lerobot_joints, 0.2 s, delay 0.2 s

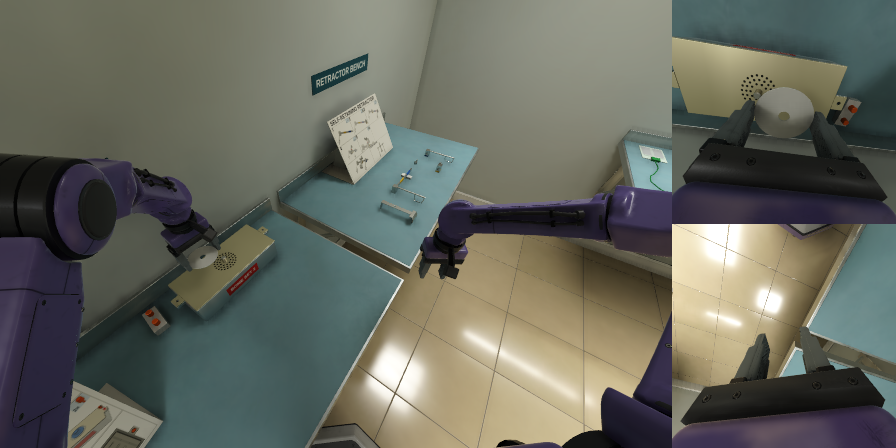R joints 131 45 24 105 -50 -62 59, 488 -306 952, 0 0 -100, 13 99 0, 44. L joints 127 -2 -14 81 30 -55 46, 582 327 982, 2 3 -100, -75 66 0, 79. Torso joints 821. Base. Camera 131 -7 1538, 69 -6 -72, -9 -100 0
{"right_j1.pos": 130.6, "right_j2.pos": 45.1, "right_j3.pos": 24.2, "right_j4.pos": 105.0, "right_j5.pos": -50.4, "right_j6.pos": -61.5, "right_j7.pos": 59.4, "right_grip.pos": 47, "left_j1.pos": 127.3, "left_j2.pos": -2.1, "left_j3.pos": -14.3, "left_j4.pos": 80.7, "left_j5.pos": 29.7, "left_j6.pos": -55.1, "left_j7.pos": 46.1, "left_grip.pos": 84, "t1.pos": 821.0, "forward.pos": 0.0, "left.pos": 0.0, "turn_left.pos": 0.0}

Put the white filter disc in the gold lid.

{"right_j1.pos": 130.6, "right_j2.pos": 45.2, "right_j3.pos": 24.2, "right_j4.pos": 105.1, "right_j5.pos": -50.4, "right_j6.pos": -61.6, "right_j7.pos": 59.4, "right_grip.pos": 47, "left_j1.pos": 115.9, "left_j2.pos": -4.4, "left_j3.pos": -13.6, "left_j4.pos": 67.7, "left_j5.pos": 31.5, "left_j6.pos": -56.0, "left_j7.pos": 54.6, "left_grip.pos": 81, "t1.pos": 821.0, "forward.pos": 0.0, "left.pos": 0.0, "turn_left.pos": 0.0}
